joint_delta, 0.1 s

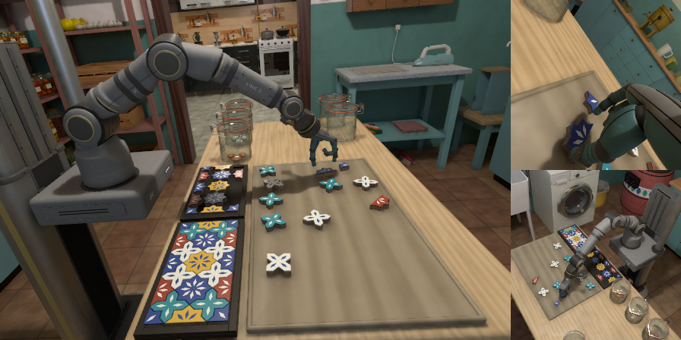R joints 3 52 14 73 -8 19 -7, 659 92 833, 1 0 -100, 96 27 1, 35, tips 13 7 105, 13 72 105, 6 37 62. Torso joints 507. Base. Camera 491 -727 1223, -4 90 -44, 100 1 -8

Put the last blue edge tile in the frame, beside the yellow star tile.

R497509494493499495504501t499500500i500500500m500500500 B500500500
